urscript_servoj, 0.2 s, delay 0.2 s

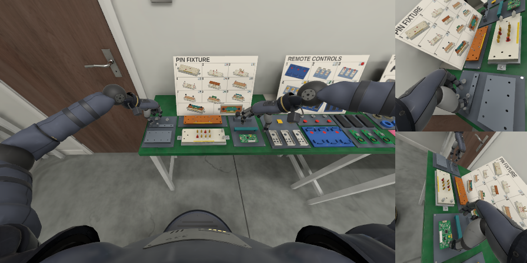R joints -54 120 37 110 119 -31 -29, 498 -243 916, 0 0 -100, 56 83 0, 74, tips 15 2 125, 23 91 125, 7 91 125, -10 40 66, -22 39 59. L joints 61 52 -65 96 76 -57 -6, 580 210 865, 0 0 -100, -72 70 0, 11, tips 15 -29 125, 16 -66 125, 6 -43 74, -10 -41 66, -21 -39 60. Torso joints 644. Base. Head 0 52. Camera 125 0 1348, 62 0 -79, 0 -100 0
servoj([-0.9356, 2.0949, 0.6506, 1.9261, 2.0731, -0.5401, -0.4991]) # right
rq_move(58) # right
set_thumb([0.015, 0.002, 0.125]) # right
set_index([0.023, 0.091, 0.125]) # right
set_middle([0.007, 0.091, 0.125]) # right
set_ring([-0.010, 0.040, 0.066]) # right
set_little([-0.022, 0.039, 0.059]) # right
servoj([1.0687, 0.9116, -1.1316, 1.6742, 1.3346, -0.9880, -0.1026]) # left
rq_move(227) # left
set_thumb([0.015, -0.029, 0.125]) # left
set_index([0.016, -0.066, 0.125]) # left
set_middle([0.006, -0.043, 0.074]) # left
set_ring([-0.010, -0.041, 0.066]) # left
set_little([-0.021, -0.039, 0.060]) # left
set_torso([0.644])
set_base([0.000, 0.000, 0.0000])
set_head([0.0001, 0.9079])

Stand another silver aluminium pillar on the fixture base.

rq_move(59) # right
set_thumb([0.015, 0.002, 0.124]) # right
set_little([-0.021, 0.039, 0.059]) # right
servoj([1.0262, 0.8958, -1.1423, 1.6426, 1.3126, -0.9414, -0.1238]) # left
set_index([0.015, -0.065, 0.125]) # left
set_ring([-0.010, -0.041, 0.065]) # left
set_little([-0.021, -0.039, 0.059]) # left
set_base([0.000, 0.000, 0.0004])
set_head([-0.0024, 0.9076])
